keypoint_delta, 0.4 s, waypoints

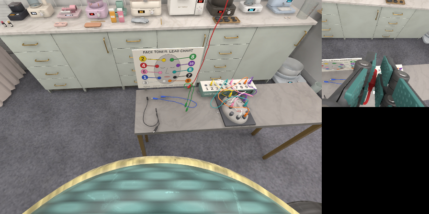R 236 40 596, 17 77 62, 96 0 -27, 11. Base. Camera 809, 0 80 60, 100 0 0

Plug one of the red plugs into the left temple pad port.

R534528495509501498492501503 B500500500
